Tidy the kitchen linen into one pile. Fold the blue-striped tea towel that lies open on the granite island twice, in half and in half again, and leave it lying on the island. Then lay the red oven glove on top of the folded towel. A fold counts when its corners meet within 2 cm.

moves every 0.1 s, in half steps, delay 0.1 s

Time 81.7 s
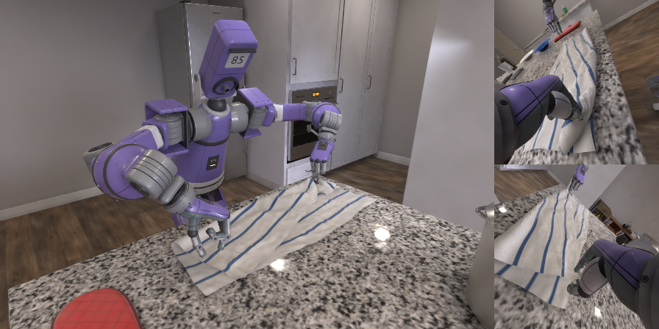C520 R480596381506599491585500553016t515525625i516569626m506543574r490540566e411561423 L564606500500600500547500588000t514459626i516445626m507456564r490457557e577560593

Lt501518499i499484499m500500506r500503507
Li499488500r500501506
Lm500500502r500500504
Lt500501500m499500502
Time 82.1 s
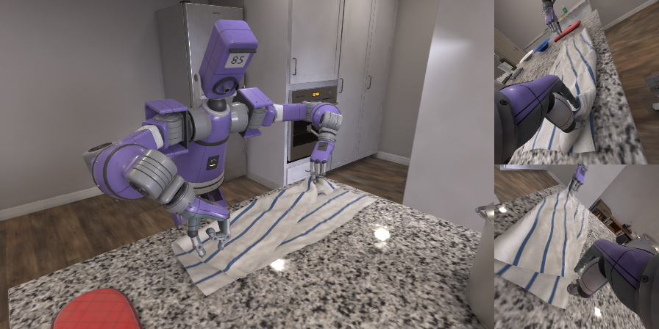C520 R480596381506599491585500553016t515525625i516569626m506543574r490540566e411561423 L564606500500600500547500588018t515476624i515430626m507456571r490460565e577560593

hold
Lm500500502
hold
Li500501500m500500501
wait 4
L500498500
L504486495500502500500
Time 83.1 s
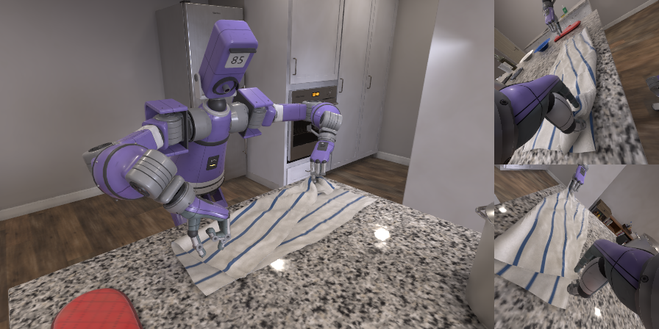C520 R480596381506599491585500553016t515525625i516569626m506543574r490540566e411561423 L564606500500600500547500588018t515476624i515430626m506457574r490460566e577560593

L509472492500504500500
L518454487500508500500
L523440484500510500500e515494467
L532434475500512500500
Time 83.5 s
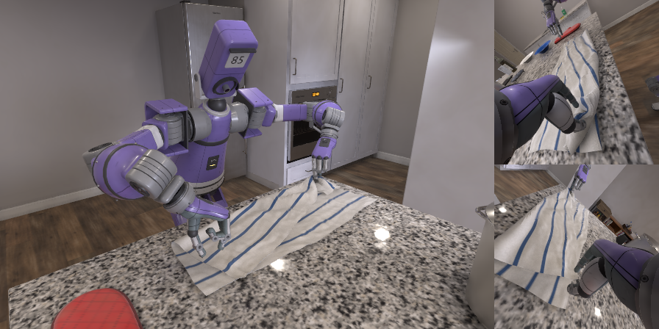C520 R480596381506599491585500553016t515525625i516569626m506543574r490540566e411561423 L566599498500600500550500586018t515476624i515430626m506457574r490460566e579560589

L538442470499512498500t500499500i500502500
L552464456498514497500i500501500
L567490444497516495500
L576516436496516493500
